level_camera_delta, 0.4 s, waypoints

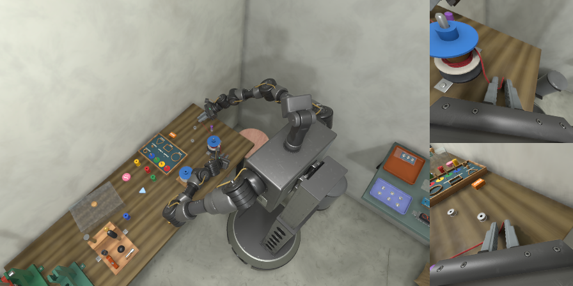R -145 1371 1044, -79 57 -23, -28 0 96, 16. L 17 1373 762, 35 61 71, 90 0 -44, 16. Base. Camera 1392, -3 85 53, 100 3 0

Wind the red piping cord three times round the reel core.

R509473503500500500540 L497472491500500500540 B500500500
